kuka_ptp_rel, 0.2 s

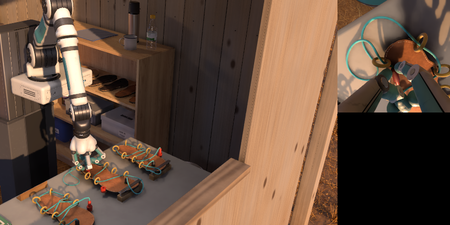R joints 27 36 119 8 27 -37, 459 -181 51, 0 7 -100, 100 4 0, 37, tips 0 26 108, 13 -2 150, 16 22 108, -16 22 108, -8 -6 147. Torso joints 766. Base. Camera 1419 -1240 975, -44 79 -43, 85 51 7

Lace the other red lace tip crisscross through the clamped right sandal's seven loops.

PTP_REL {A1 1.36, A2 0.29, A3 -0.25, A4 3.91, A5 -0.08, A6 5.10}
GRIP(36.8)
